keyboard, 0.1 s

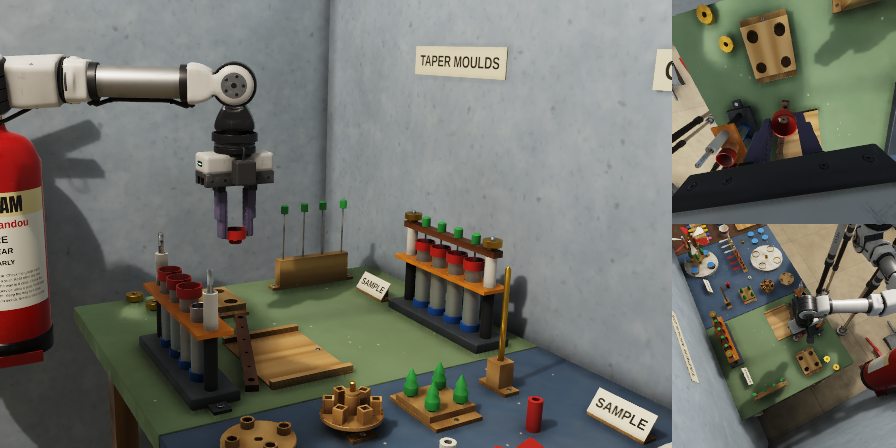R -151 275 1126, 0 100 1, 86 0 50, 32. Base. Camera 1237, 1 23 97, 100 -3 0

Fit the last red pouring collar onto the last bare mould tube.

> a2 r3 s23 x10
